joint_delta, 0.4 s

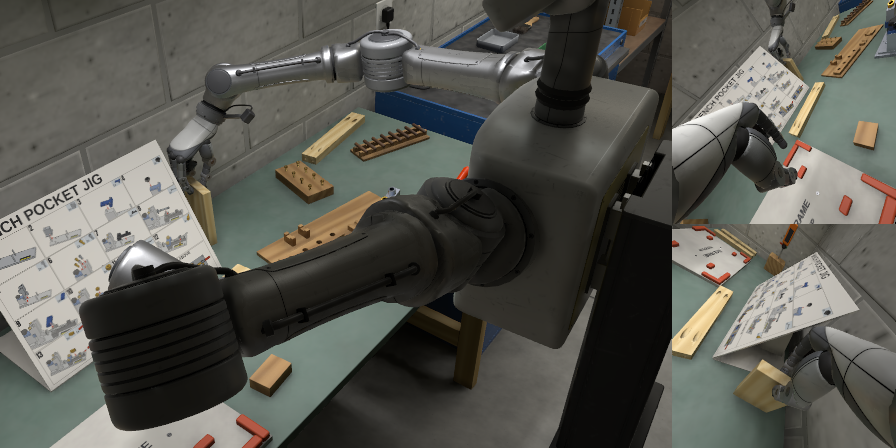R joints 78 28 -74 52 111 -53 -44, 800 -60 986, 0 0 -100, 31 95 0, 5, tips 16 35 134, 17 66 136, 7 47 79, -11 44 70. L joints 111 102 -144 140 44 -21 45, 470 347 1057, 0 0 -100, -82 57 0, 20, tips 14 -26 134, 17 -76 135, 7 -47 80, -11 -43 71. Torso joints 813. Base. Camera -151 828 1806, 45 -67 -59, -83 -55 0

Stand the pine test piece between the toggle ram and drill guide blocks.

R508508502512499494511495t502521493i503480493m500500494r500500495 L500501500501500500500499t501499500i500501500m500500500r500500500 B500500500
